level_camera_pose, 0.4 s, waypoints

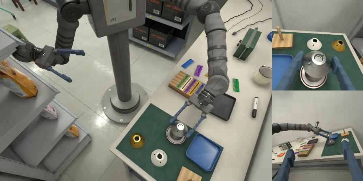R -266 524 482, 96 7 -29, -30 21 -93, 124. L 194 695 265, -61 55 -57, -69 -1 72, 73. Camera 797, 0 83 56, 100 0 0
R434631370596507471470521407124 L548674316439555443431499572073

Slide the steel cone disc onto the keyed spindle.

L548677316440556443431499572064
